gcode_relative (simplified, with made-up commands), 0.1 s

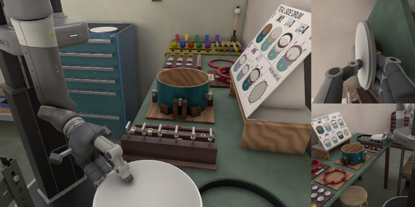R 634 -105 65, 95 3 -32, -32 -1 -95, 0, tips 0 -12 175, 30 8 177, 0 8 177, -30 8 177. Base. Camera 954 -342 468, -59 65 -47, 75 66 -2

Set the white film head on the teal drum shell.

G91 G1 X1.8 Y-0.8 Z8.1 A0.4 B-0.8 C0.5 S0.0
